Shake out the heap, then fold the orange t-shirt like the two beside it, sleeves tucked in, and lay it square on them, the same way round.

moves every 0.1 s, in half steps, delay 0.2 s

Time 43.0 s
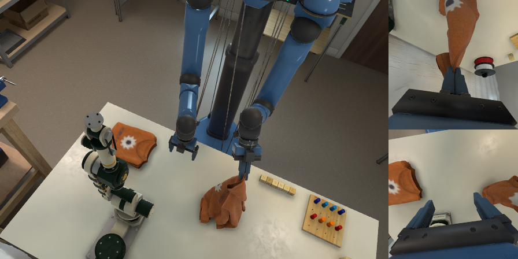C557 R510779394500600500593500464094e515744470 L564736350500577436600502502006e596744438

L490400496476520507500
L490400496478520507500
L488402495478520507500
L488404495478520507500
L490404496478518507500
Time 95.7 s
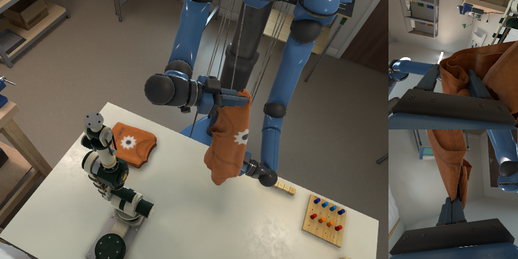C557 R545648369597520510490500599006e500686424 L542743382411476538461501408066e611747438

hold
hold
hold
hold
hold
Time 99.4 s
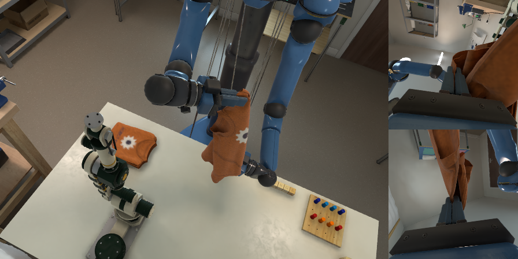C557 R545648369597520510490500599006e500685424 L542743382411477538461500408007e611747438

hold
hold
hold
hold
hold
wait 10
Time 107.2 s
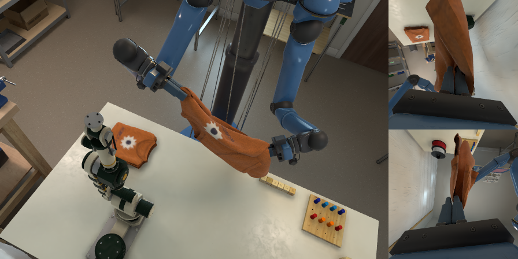C557 R506677391582533454538528588006e481725455 L573728369408537486494453412007e621750444

R477544519492514506500 L518468493483486485500
R479542519494514506500 L514468493483488485500
R481540517494514506500 L512466493485488487500
R483540515494514506500 L510466494485488487500
R485540513494512504500 L510468494487488487500
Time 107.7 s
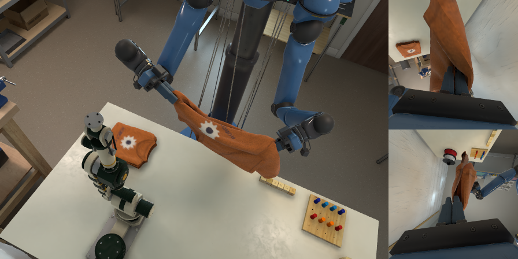C557 R499689397573534441548536580006e484735467 L578719367417546468497440420007e621749442

R489538514496510504500 L508470494486490489500
R489536512496510504500 L506472496486492489500
R492532510494510504500 L504472498488492489500
R494528510496508504500 L504474498490492492500
R496516506498506502500 L502484498494494496500
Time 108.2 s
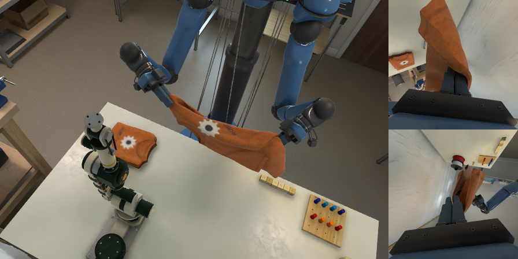C557 R495700400565534432555542572006e490743478 L580711365427550453497430429007e620747438

R498506502
hold
hold
hold
hold
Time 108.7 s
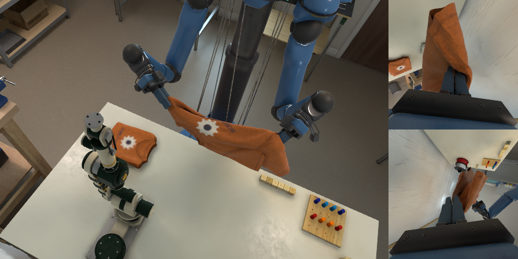C557 R494704402561533428557545569006e493746483 L581707365431551448498427432007e620746436

hold
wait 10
L506500498
L510500496
L510500496
L510500496
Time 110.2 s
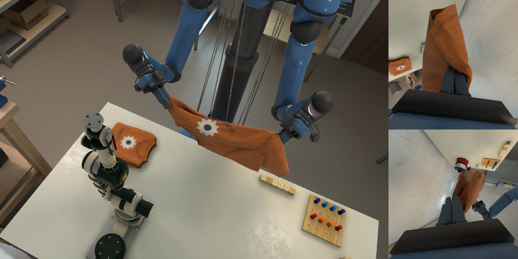C557 R494704401561533428557545569006e493746483 L581707365431550448498427432007e620746436

L512498497
L510498496
L510500496
L510500496
L510498496
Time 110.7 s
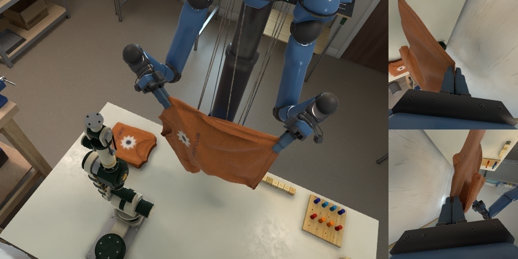C557 R494704401561533428557545569006e493746483 L584707363431551448497427432007e621746435

L512498497
L512500497
L510500496
hold
hold
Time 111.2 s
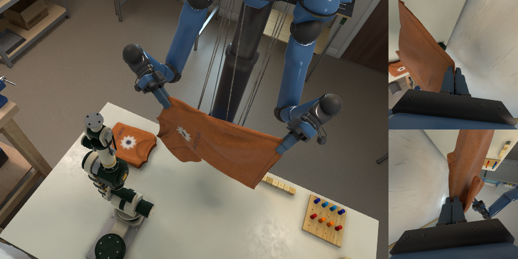C557 R494704402561533428557545569006e493746483 L587707362431551448498427432007e623746435

hold
hold
hold
hold
hold
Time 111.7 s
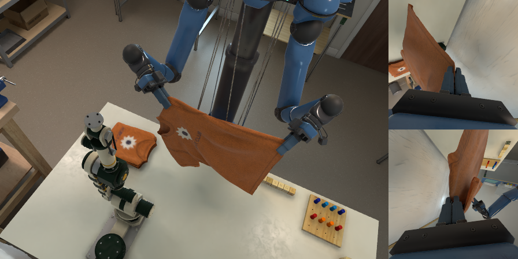C557 R494704401561533428557545569006e493746483 L588707362431551448497427432007e623746434

hold
hold
hold
hold
hold
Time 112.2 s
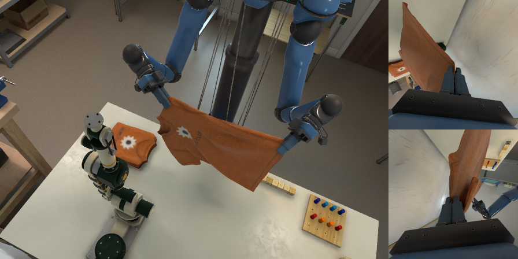C557 R494704401561533428557545569006e493746483 L588707362431550448498427432007e623746434

hold
hold
hold
hold
hold
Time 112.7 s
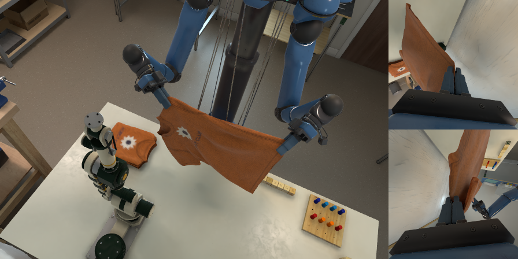C557 R494704401561533428557545569006e493746483 L588707362431550448498427432007e623746434

hold
hold
hold
hold
R495456488 L492456490
R493430480 L485430481
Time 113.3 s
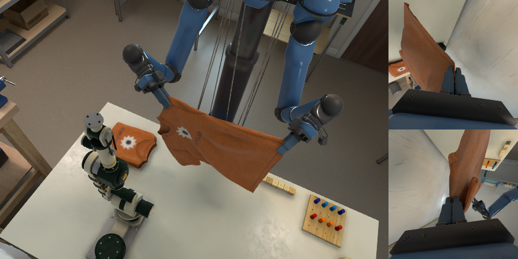C557 R494704401561533428557545569006e493746483 L588707362431550448498427432007e623746434

R500514500 L494512502
R511618529 L509618530
R514608535 L514608537
R502478506 L502478506
R487372471 L489372469
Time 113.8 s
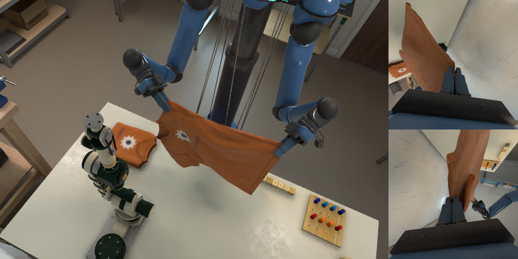C557 R495712402561533428557544569006e495747485 L587716363431551449497427431007e622747439

R489428471 L489428471
R502566502 L502568504
R512634533 L512634533
R509532524 L507530524
R496398492 L496398492
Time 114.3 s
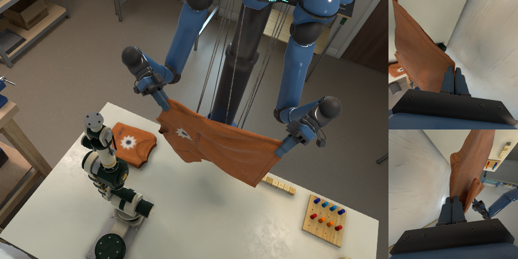C557 R494710400561533428557544569006e493746483 L587713361431551449497427431007e623746435

R487384469 L489384469
R495512482 L493514482
R506622506 L504622508
R509588520 L509588522
R505496518 L505496518
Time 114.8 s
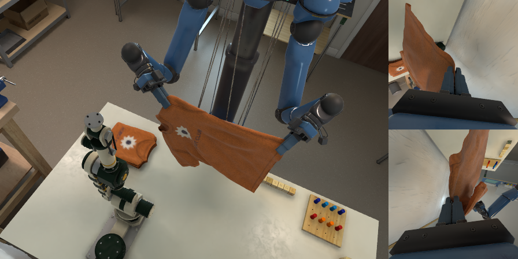C557 R494706399561533428557544569006e491744480 L586709360431551448497427432007e623744431

R500468508 L502466506
R498486498
hold
hold
L500500500
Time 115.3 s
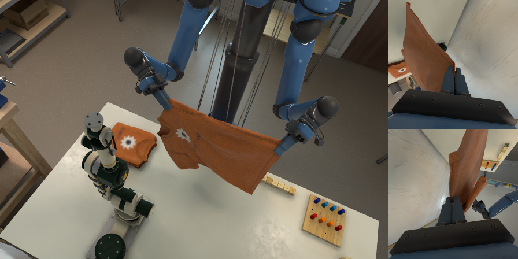C557 R495709402561533428557545569006e495747486 L587712363431550448498426432007e622748439

R502498504
hold
hold
R500500500
L500500500
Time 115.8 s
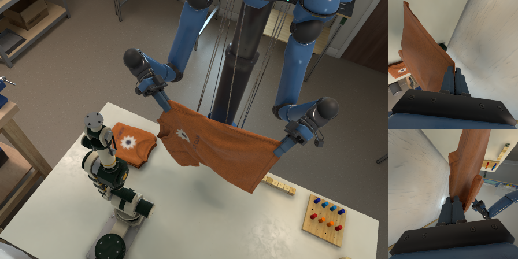C557 R494709402561533428557545569006e495747485 L587712363431550448498427432007e622748439

hold
R500500502
L502498502
hold
hold
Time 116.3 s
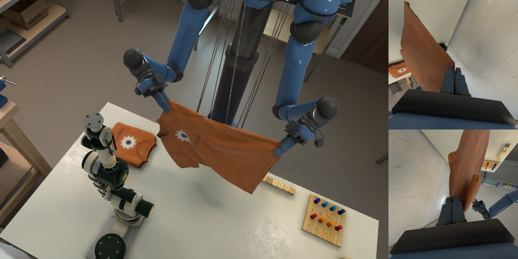C557 R494709401561533428557545569006e495747486 L587712363431551448498427432007e622748439

hold
hold
hold
hold
hold
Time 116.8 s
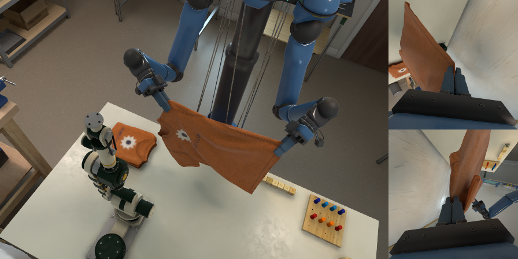C557 R494709402561533428557545569006e495747486 L587712363431551448498427432007e622748439

hold
hold
hold
hold
hold
hold
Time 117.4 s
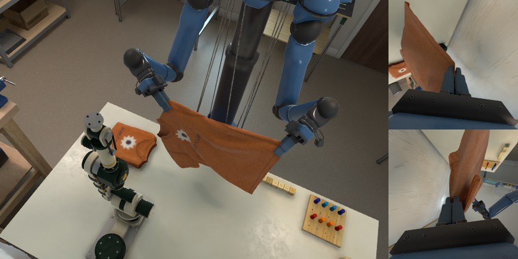C557 R494709402561533428557545569006e495747486 L587712363431550448498427432007e622748439

hold
hold
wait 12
R505500522 L505502522500504502500
R512504545500502500500 L510504543500506506500
R513506555500504500500 L514506553500506508500
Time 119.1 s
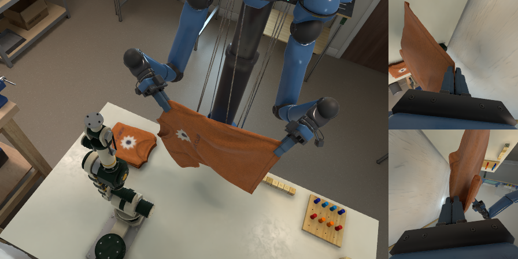C557 R494709402561533428557545569006e495747486 L587712363431550448498427432007e622748439

R515508555500504500500 L515508555500508508500
R516514553500504500500 L516512553500510506500
R516518551500504498500 L514518551500508506500
R516520549 L514522549502508508500
R518524551500502500500 L516524551502508508500
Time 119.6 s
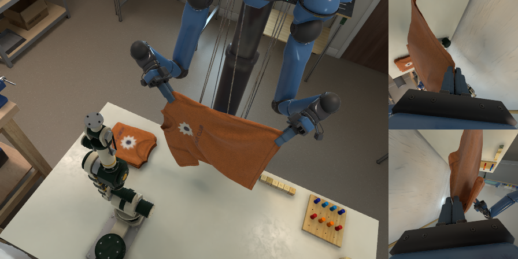C557 R498712415558533426559545567006e502751496 L591715376425546453497426432007e623751451

R519530555 L519528555
R521534555 L521536555
R516544539 L514544541
R507554518 L505552518
R498562498 L500562498
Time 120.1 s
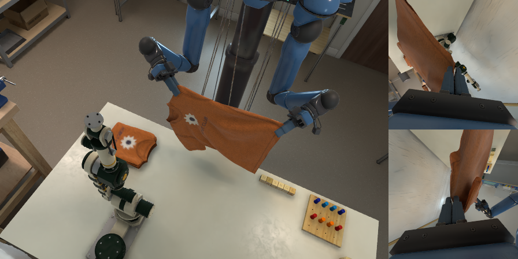C557 R503719430557533424561545565006e516754510 L596722390421542456498426432007e620754468

R493570486 L495570486
R493572480502498504500 L493572480500500498500
R491570478502498508500 L493572478500498496500
R489564473499496512500 L491566474502496494500
R487558469499496512500 L490558467502496494500
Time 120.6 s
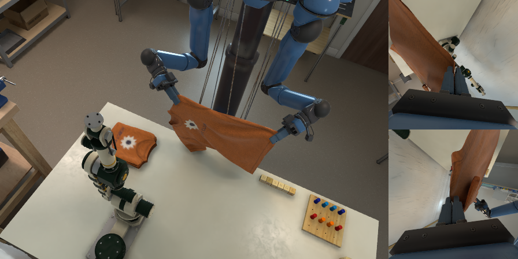C557 R503735430558533425561545566006e526753517 L595738391420542457497426432007e615754480

R482550459499494514500 L486550459502498494500
R478542449499494516500 L482542449502496492500
R477538441499494516500 L479536441502496490500
R475534437499494516500 L477534437502496492500
R475534439497492518500 L479534437500496492500
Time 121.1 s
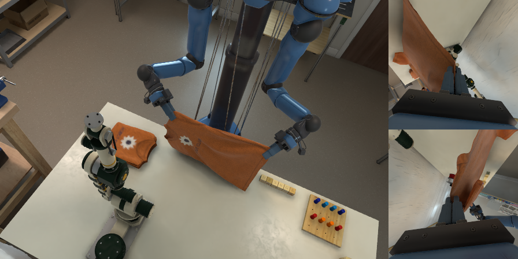C557 R500751421557539428552551569006e520754514 L592754382424547456495428431007e616754479

R477534441497492518500 L481534439500494492500
R479536445499494518500 L481536443502494492500
R478540449499494520500 L482538447502496490500
R478542451499492520500 L484542449502496490500
R480542451499492520500 L484542451502494492500
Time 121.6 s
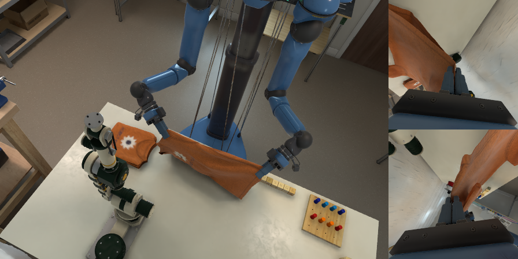C557 R493763402555548432536560571006e510753502 L585766363430555454492430429007e619754467

R480542453497492520500 L484542453502494492500
R482542455497492518500 L484542453502494490500
R482542457499492518500 L484542455502496490500
R482542459499492520500 L486540459500496492500
R484540461499494518500 L488540461500496492500
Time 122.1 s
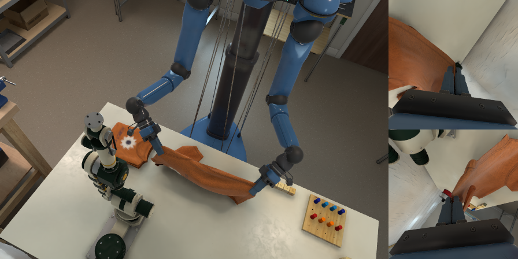C557 R487775389552556435518567572006e503751491 L581778349437562453489433427007e618753457

R484540461499494518500 L488540461502496492500
R486538463497492518500 L488538463502496492500
R486538465497492518500 L490538465502494490500
R486538467499494516500 L490536467502496492500
R487534469499494514500 L489532469500496494500
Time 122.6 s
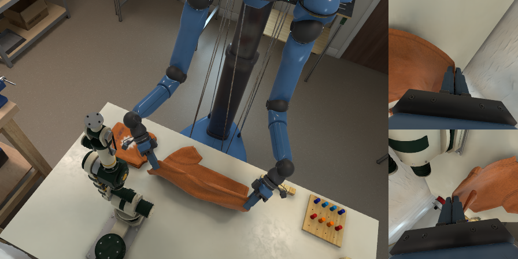C557 R483786377546563438501569572006e498747481 L577790338444567452486435425007e616750446

R493518482500496510500 L495520482500498496500
R498504496
hold
hold
R500498502
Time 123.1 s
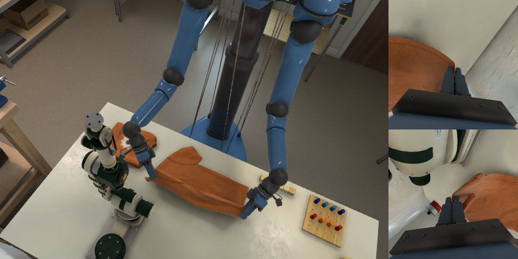C557 R480794371542568440490569571006e496744475 L575797332448570451485436424007e614748440

hold
hold
hold
hold
hold
